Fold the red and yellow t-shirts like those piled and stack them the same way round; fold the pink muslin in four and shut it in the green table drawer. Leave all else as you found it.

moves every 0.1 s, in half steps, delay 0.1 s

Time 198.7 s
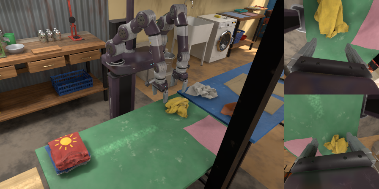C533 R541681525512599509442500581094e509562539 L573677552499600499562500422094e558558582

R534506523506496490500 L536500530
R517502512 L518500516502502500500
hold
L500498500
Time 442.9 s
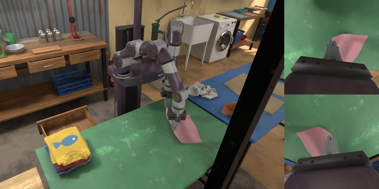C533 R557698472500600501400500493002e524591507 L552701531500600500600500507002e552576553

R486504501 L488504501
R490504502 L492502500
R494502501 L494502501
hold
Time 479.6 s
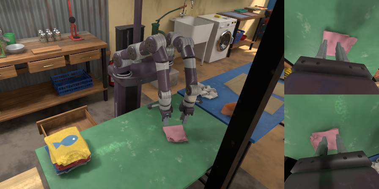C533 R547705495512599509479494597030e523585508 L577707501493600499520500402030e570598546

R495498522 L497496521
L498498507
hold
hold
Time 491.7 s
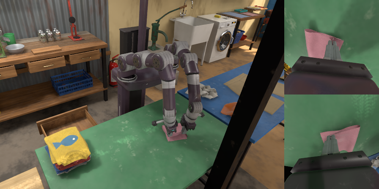C533 R556719481516596524471482594002e532599487 L578721488491598518524519405002e575614527

R499504496
hold
L500498502
hold
R499498502500500500540
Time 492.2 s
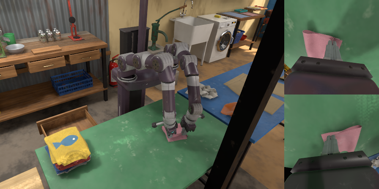C533 R556720480516596524471481594002e531601486 L578722487491598518523520405002e575616526

R499498502500500500540
R501498504500500502533
hold
hold
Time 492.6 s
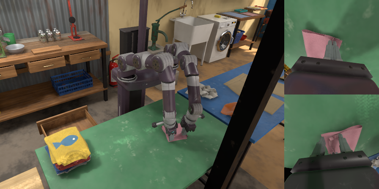C533 R556720480515596524471481594044e532601486 L578722487491598518523520405002e575616526

hold
R498498500
R498494499500500498500 L499498502499498502500
R498488499 L499498502499498504500
R498484499498500499500 L500498502498500509500
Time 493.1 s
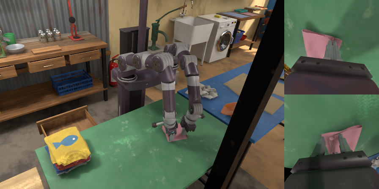C533 R556720480516596524471481594044e531600486 L578721487490598518524520405002e575616526

R498480499498500499500 L500498502497500511500
R500476498497500497500 L500498502497500511500
R500474502497500497500 L499498502497498511500
R503474512493504496500 L499498504495498514500
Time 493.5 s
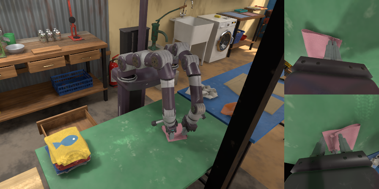C533 R555716479518596523471483594044e530597487 L578721487483597516522519404002e578616527

R504474524488504493500 L501498504494498516500
R505476538488504493500 L501498504494498518500
R505482546488506493500 L500498502492498516500
R507492554486506495500 L500498502493500512500
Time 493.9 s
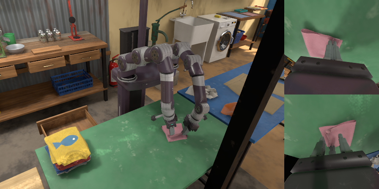C533 R556711484523596515473491596044e530589492 L578721487472595511522518404002e582617528

R506498560485506497500 L500496502496500509500
R508500566485506495500 L499496502498498507500
R511502569484506494500 L499498502498498507500
R508506558489506497500e508508560 L500498502498500507500
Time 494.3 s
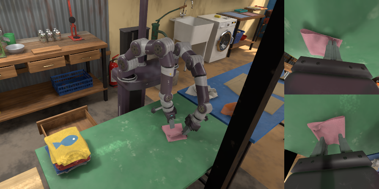C533 R559710496527596502478504597044e532586504 L578721487464593507521516403002e584617529

R505508538494504499500 L500498502
R505514521
R504518516498500499500
R501516512
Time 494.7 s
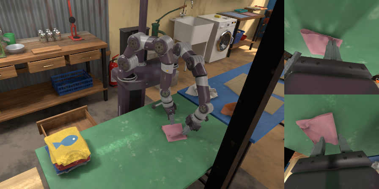C533 R561712504529596495481511597044e534589514 L578721487462592506520515403002e586618529

R500510508
R499506504
hold
hold
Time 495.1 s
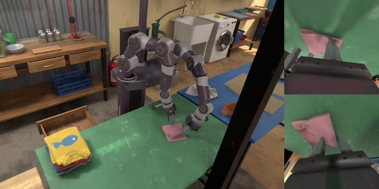C533 R561715506530595494481512597044e535591515 L578721487462592506520515403002e585617529

hold
hold
R501504498500502500506
R504510493
R504512493
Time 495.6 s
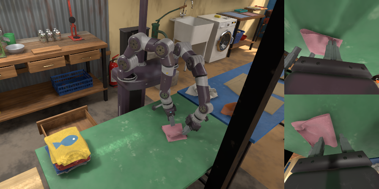C533 R561716505530595494481512598050e535592515 L578721487462592506521515403002e586617529

R504514493
R501516496
R501516498
R500514500
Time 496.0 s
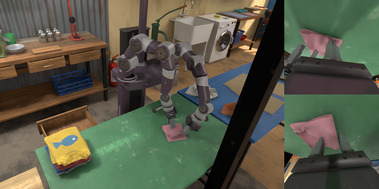C533 R562719503530595494481512598050e536595513 L578721487462592506521515403002e586617529

R500512502
R500506502
hold
hold
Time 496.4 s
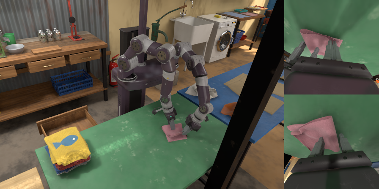C533 R562722503530595494481512598050e537598512 L578721487462592506520515403002e586617529

R498500500
R500502500
R500502502
R500500502
R500500502
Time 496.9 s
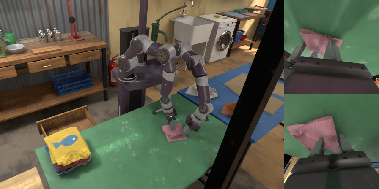C533 R562722503530595494481512598050e538599512 L578721487462592506520515403002e586617529

R500502502
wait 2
R500502500500500500460
R500502500500500500460
R500502500500500500460
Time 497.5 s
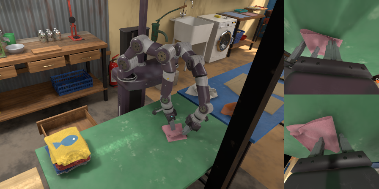C533 R563723503529595495481511598041e538599512 L578721487462592506520515403002e586618529

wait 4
R499500502
hold
R499502502
hold
R499504502
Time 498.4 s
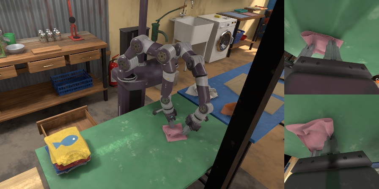C533 R563723503530595494481512598003e538599512 L578721488462592506520515403002e586618529

hold
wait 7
L498498500500500500528
hold
hold
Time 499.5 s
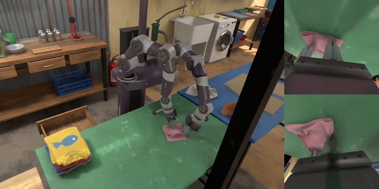C533 R563723503530595494481512598003e538599512 L578721487462592506520515403020e585618529

L500500502
hold
hold
L500496500
L500494500
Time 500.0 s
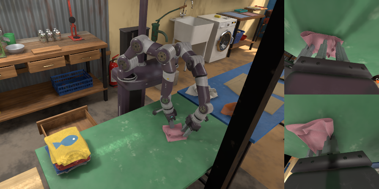C533 R563723503530595494481512598003e538599512 L578721487462592507520515403030e586618529

L502490500
L504488499
R499502504 L506484499
L506478499498498500500
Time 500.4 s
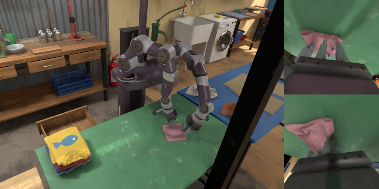C533 R563723503530595494481512598003e538599512 L579720487462592506520515403030e586617529

R499500502 L508474498
R499498502500500498500 L510472500498500499500
R499496502 L513470501
R498490500 L514468507499498496500
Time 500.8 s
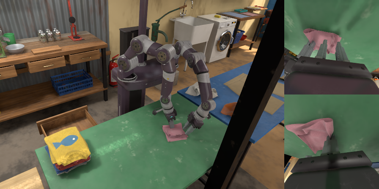C533 R563723503530595494481512598003e538599512 L581715486462592505521514403030e586613531

R500482498 L522464513497496495500
R499472496 L527462520497498495500
R497466495 L533460527498498492500
R496464493 L535462533498498492500
